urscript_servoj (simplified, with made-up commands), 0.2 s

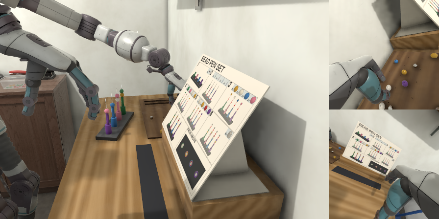R joints 67 85 -75 136 -136 60 -118, 488 -349 288, 0 0 -100, 100 0 0, 119, tips 21 -14 152, 30 130 154, 6 130 155. L joints 60 46 -73 77 63 -38 7, 775 275 56, 0 0 -100, -90 44 0, 18, tips 21 -31 153, 23 -85 155, 9 -54 93. Torso joints 566. Base. Camera 720 -845 482, -1 93 -37, 100 1 -1
right: servoj([1.1628, 1.4903, -1.3048, 2.3709, -2.3659, 1.0535, -2.0524])
right: rq_move(0)
right: set_thumb([0.021, -0.014, 0.152])
right: set_index([0.030, 0.130, 0.154])
right: set_middle([0.006, 0.130, 0.155])
left: servoj([1.0540, 0.7948, -1.2681, 1.3397, 1.0948, -0.6619, 0.1256])
left: rq_move(217)
left: set_thumb([0.021, -0.031, 0.153])
left: set_index([0.023, -0.085, 0.155])
left: set_middle([0.009, -0.054, 0.093])
set_torso([0.566])
set_base([0.000, 0.000, 0.0000])

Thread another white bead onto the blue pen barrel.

left: servoj([1.0469, 0.7869, -1.2683, 1.3244, 1.0939, -0.6505, 0.1181])
left: rq_move(218)
left: set_middle([0.009, -0.055, 0.092])
